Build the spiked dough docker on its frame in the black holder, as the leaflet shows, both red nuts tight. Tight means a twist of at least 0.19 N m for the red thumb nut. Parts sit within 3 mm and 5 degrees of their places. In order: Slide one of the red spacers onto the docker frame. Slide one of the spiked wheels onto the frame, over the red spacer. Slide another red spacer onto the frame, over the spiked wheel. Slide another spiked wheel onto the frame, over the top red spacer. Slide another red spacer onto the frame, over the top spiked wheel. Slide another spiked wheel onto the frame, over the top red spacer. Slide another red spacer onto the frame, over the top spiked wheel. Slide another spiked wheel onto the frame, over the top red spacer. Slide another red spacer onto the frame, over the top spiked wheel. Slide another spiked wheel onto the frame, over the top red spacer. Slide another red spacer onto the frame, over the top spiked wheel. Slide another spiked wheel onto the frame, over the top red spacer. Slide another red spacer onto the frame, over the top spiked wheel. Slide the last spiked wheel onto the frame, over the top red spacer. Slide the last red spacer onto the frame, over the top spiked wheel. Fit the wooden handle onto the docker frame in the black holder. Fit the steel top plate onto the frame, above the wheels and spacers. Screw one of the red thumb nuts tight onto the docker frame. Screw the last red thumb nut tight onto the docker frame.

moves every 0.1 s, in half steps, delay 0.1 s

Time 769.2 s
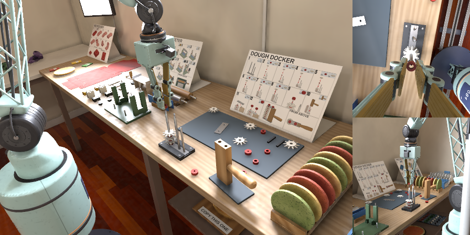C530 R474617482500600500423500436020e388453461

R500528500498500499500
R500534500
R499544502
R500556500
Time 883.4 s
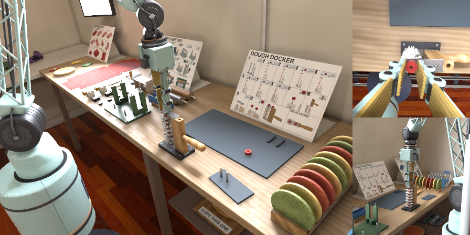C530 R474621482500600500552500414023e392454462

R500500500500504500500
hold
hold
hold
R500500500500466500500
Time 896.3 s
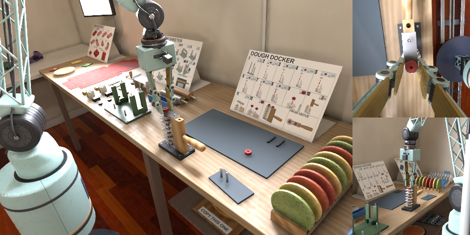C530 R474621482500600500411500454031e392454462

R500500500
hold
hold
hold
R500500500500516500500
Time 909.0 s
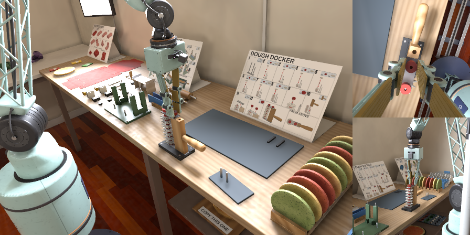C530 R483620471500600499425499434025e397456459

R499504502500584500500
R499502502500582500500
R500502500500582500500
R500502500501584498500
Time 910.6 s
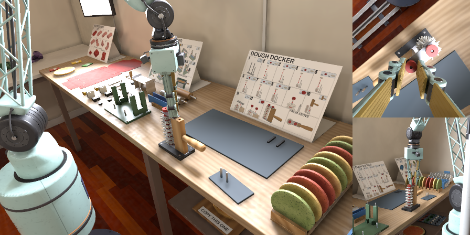C530 R483620471500600499519501598025e397456459

R500502500500582500500
R500502500498582499500
R500502500498582499500
R500502500501582498500
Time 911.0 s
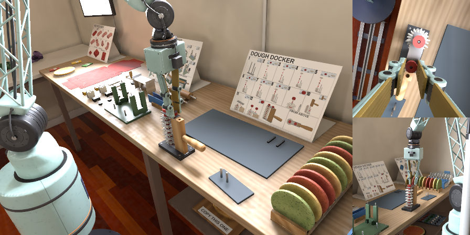C530 R483620471500600499572501569025e397456459

R500502500501582498500
R500502500500582500500
R502502501500582500500
R500502500500582500500
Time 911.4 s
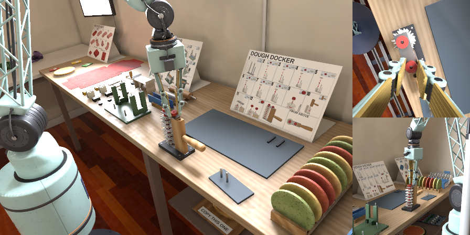C530 R483620471499600499599501514025e397456459

R500502500499582497500
R500502500499582497500
R500502500501580498500
R500502500500582500500
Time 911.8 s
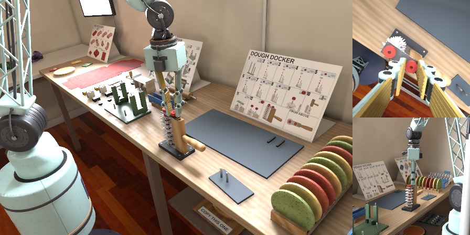C530 R483620471500600499589500454025e397456459

R500502500500582500500
R500502500498578499500
R500502500498558499500
R500502500500534500510
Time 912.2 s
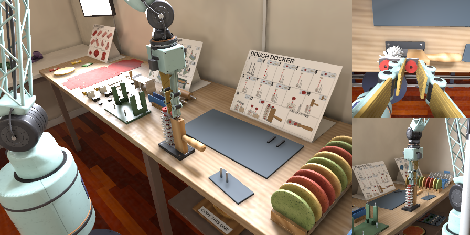C530 R483620471500600499549500413025e397456459

R500502500500514500506
hold
hold
R500498500
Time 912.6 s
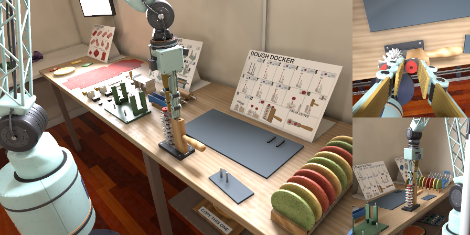C530 R483620471500600499540500408031e397456459

hold
hold
hold
R500500500500468500500
R500500500500434500500
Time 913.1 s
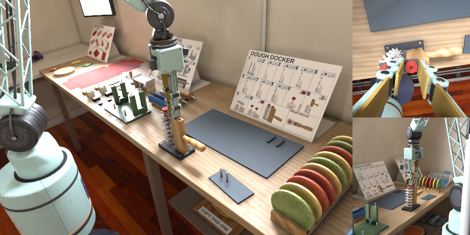C530 R483620471500600499540499408031e397456459

R500500500500420500500
R500500500500420500500
R500500500500418500500
R500500500500420500500
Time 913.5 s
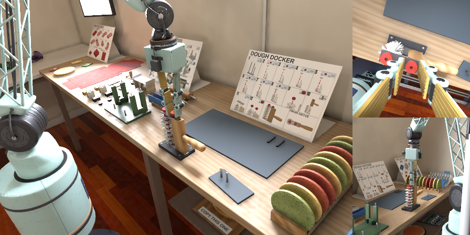C530 R483620471500600499581499442031e397456459

R500500500499420502500
R500500500499420502500
R500500500502420501500
R500500500502420501500
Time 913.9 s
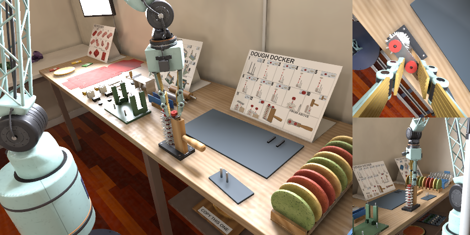C530 R483620471500600499600500499031e397456459

R500500500500420500500
R500502500499420502500
R498500499499422502500
R502500501500422500500
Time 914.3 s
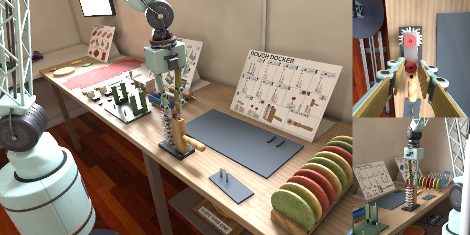C530 R483620471500600499583501556031e397456459

R500500500500420500500
R500500500500420500500
R500500500500420500500
R500500500500420500500
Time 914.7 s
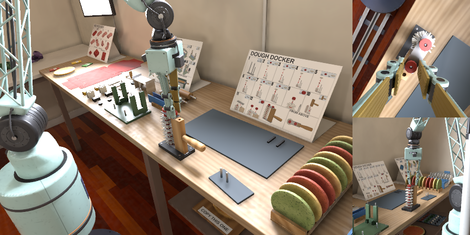C530 R483620471500600499537501593031e397456459

R500500500499420502500
R500500500499420502500
R500500500502420501500
R500500500502420501500
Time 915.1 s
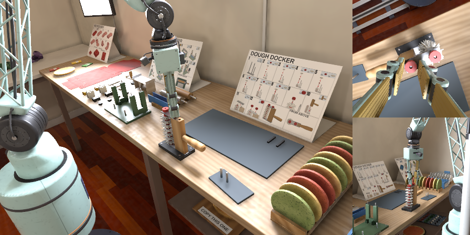C530 R483620471500600499477501597031e397456459

R500500500500420500500
R500500500500420500500
R500500500499420502500
R500500500499422502500
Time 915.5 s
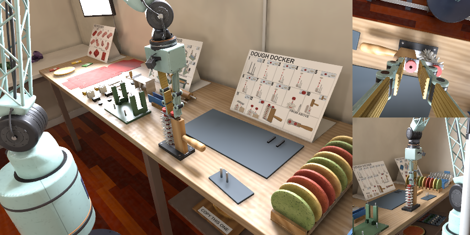C530 R483620471500600500426500567031e397456459

R500500500500420500500
R501500498500420500500
R500500500500420500500
R500500500500420500500
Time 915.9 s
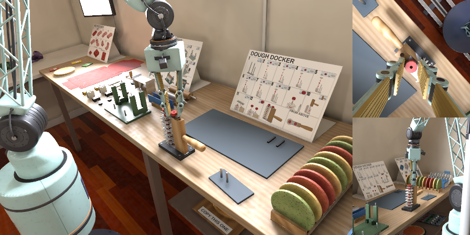C530 R483620471500600499401500513031e397456459

R498500499500422500500
R500500500500420500500
R500500500500420500500
R500500500499426502500
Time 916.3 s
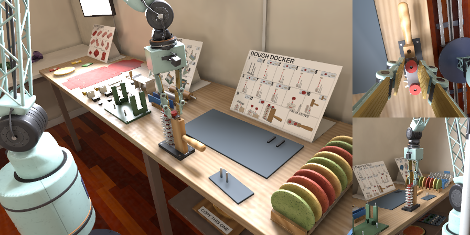C530 R483620471500600499411500455031e397455459

R500500500499454502500
R500500500500484500500
hold
R500500500500502500482
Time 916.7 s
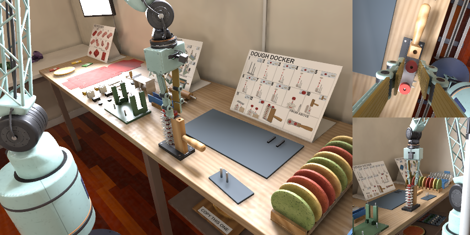C530 R483620471500600499433499426031e397456459

hold
hold
hold
hold
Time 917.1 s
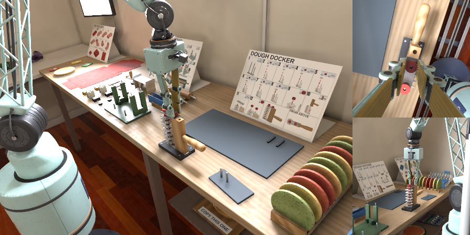C530 R483620471500600499432499427023e397456459

hold
R500502500500516500500
R500502500500534500500
R500502500500556500500
R500502500500572500500
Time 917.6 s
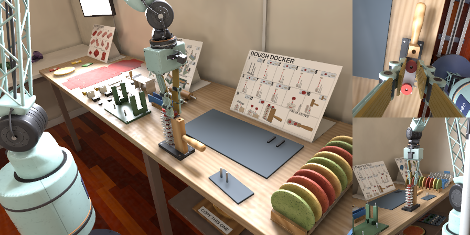C530 R483620471500600499424499435023e397456459

R500502500500582500500
R500502500501582498500
R500502500501582498500
R500502500500582500500
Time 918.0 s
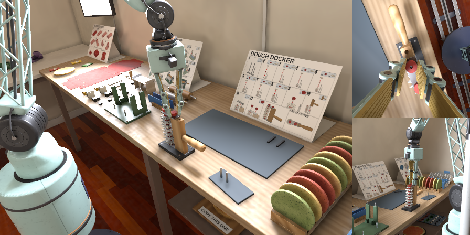C530 R483620471500600499401500487023e397456459

R502502501498582499500
R500502500498580499500
R500502500499580497500
R500502500499580497500
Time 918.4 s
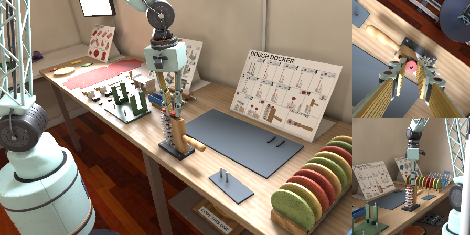C530 R483620471499600499412500547023e398456459

R500502500499582497500
R500502500500582500500
R500502500500580500500
R500502500498580499500
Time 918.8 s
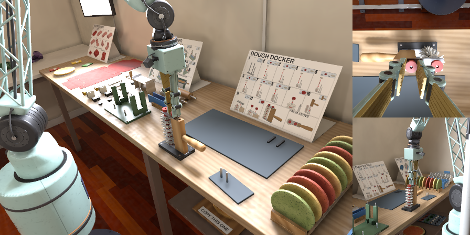C530 R483620471499600499455500589023e397456459

R499502502499582497500
R499502502498582499500
R499502502500580500500
R500502500500580500500
